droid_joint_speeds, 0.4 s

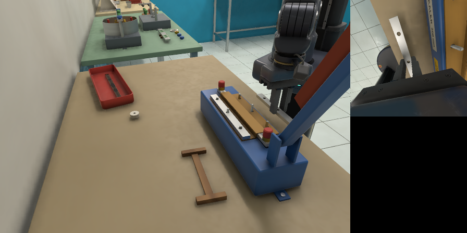R joints -22 35 104 0 42 -39, 416 147 54, 0 0 -100, 87 -49 0, 18. Torso joints 496. Base. Camera 983 391 399, -54 -65 -54, -74 67 -5

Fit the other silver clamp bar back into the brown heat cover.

[0.15, -0.17, -0.42, 0.00, 0.59, -0.15, 1.00, 0.000, 0.000, 0.000, 0.000]
